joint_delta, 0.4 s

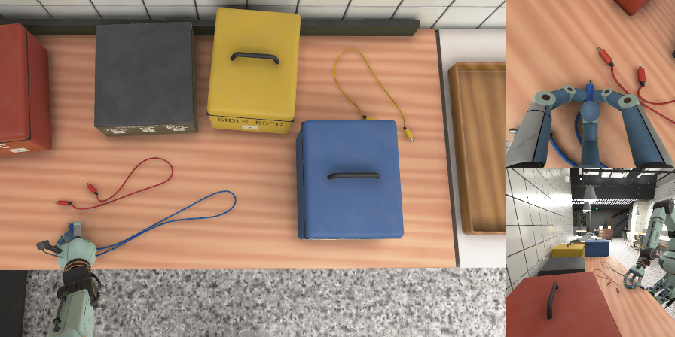R joints -54 51 101 12 -22 80, 366 558 8, 42 57 -71, 76 -64 -7, 15, tips 0 -15 140, 8 7 144, 18 -11 95. Torso joints 280. Base. Camera 512 119 1192, 17 6 -98, 41 -91 2

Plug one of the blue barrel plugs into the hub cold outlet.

R500504495510504489485t500503500i495491496m500500500 B500500500
